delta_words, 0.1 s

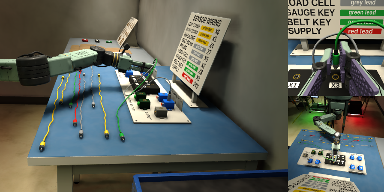R 49 293 1273, 96 19 18, 19 0 -98, 12. Base. Camera 397, 3 32 95, 100 -9 0

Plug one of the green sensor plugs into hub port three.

R right 1 down 11 away 1 tipaway 0 close 12 B500500500
